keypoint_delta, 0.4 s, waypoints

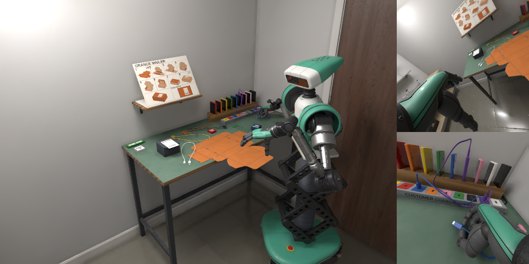R 479 904 2204, -46 88 -9, -40 -12 91, 1, tips 17 35 106, 19 58 108, 7 44 66, -10 42 59, -22 41 53. L 245 639 1183, -23 96 14, 82 27 -51, 96, tips 15 12 123, 21 -106 124, 4 -106 125, -13 -107 122, -28 -104 102. Base. Camera 1763, -2 42 91, 100 4 0

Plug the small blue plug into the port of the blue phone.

R500494500497499504501500495t500503499i501498498m500500499r500501499l500500499 L499500499502500502501500502 B500500500
